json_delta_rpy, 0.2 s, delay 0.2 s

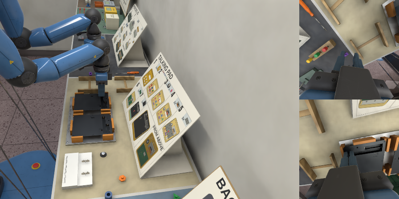R 466 66 44, 0 0 -100, -1 -100 0, 6. L 449 264 106, 3 1 -100, -72 -70 -3, 28. Base. Camera 420 -825 667, 25 77 -58, 97 -22 12

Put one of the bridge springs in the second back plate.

{"right": {"position": {"x": -0.1, "y": -2.0, "z": 8.7}, "grip": 0.09}}
